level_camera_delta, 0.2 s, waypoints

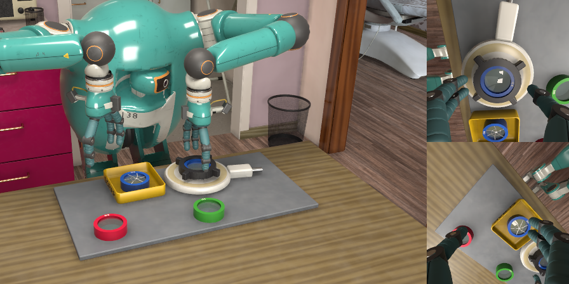R -230 581 1163, 0 100 1, 31 0 95, 102, tips 0 -60 146, 12 59 147, -12 59 147. L -16 638 1262, 1 100 0, 32 0 -95, 99, tips 0 59 145, 12 -58 147, -12 -57 147. Base. Camera 719, 1 43 90, 100 -3 0

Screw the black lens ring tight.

R500500500500500500501t500500500i500500500m500500500 L500500500500446500499t500500500i500501500m500500500 B500500500
